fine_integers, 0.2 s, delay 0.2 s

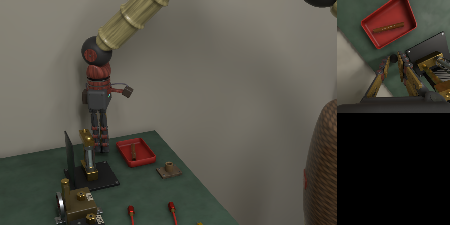R 773 -67 43, -1 0 -100, -15 99 0, 24. Camera 369 988 654, 18 -89 -42, -98 -20 1
77281,-6748,4341,2305,-31280,-47,2369

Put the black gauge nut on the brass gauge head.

77295,-6738,9988,6469,-30707,-23,1790
